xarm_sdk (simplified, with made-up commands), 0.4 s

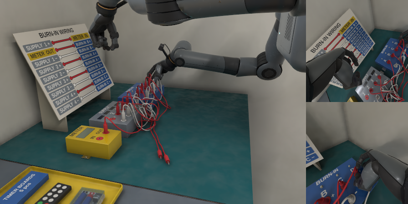R 611 -407 67, 47 38 -80, 50 -86 -12, 2, tips 14 33 108, 25 58 109, 6 45 64, -14 43 57. L 663 -107 261, -21 -3 -98, -89 42 18, 7, tips 17 -30 108, 25 -63 109, 6 -44 75, -13 -40 66. Base. Camera 252 762 424, 26 -90 -35, -96 -28 0
right.set_servo_cartesian([611.1, -406.8, 67.4, -171.7, -36.1, 25.2])
right.set_gripper_position(14)
right.move_thumb(14.3, 33.5, 108.2)
right.move_index(25.0, 58.2, 109.2)
right.move_middle(5.6, 44.9, 63.6)
right.move_ring(-13.6, 42.9, 56.6)
left.set_servo_cartesian([663.2, -106.9, 261.4, 169.4, -6.6, -114.0])
left.set_gripper_position(64)
left.move_thumb(17.4, -29.9, 107.9)
left.move_index(25.4, -63.1, 109.1)
left.move_middle(5.6, -44.1, 75.0)
left.move_ring(-13.1, -40.3, 66.5)
base.move(0.0, 0.0, 0.0)

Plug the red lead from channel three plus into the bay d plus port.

right.set_servo_cartesian([610.6, -407.2, 77.7, -177.0, -21.1, 27.7])
right.set_gripper_position(43)
right.move_thumb(15.9, 31.5, 107.2)
right.move_index(24.9, 60.3, 108.8)
right.move_middle(5.6, 44.4, 69.2)
right.move_ring(-13.6, 41.9, 61.7)
left.set_servo_cartesian([663.3, -106.8, 261.5, 169.4, -6.7, -114.0])
left.set_gripper_position(66)
left.move_thumb(17.3, -29.9, 107.9)
left.move_index(25.7, -63.4, 109.0)
left.move_middle(5.6, -43.9, 74.7)
left.move_ring(-13.2, -40.6, 66.4)
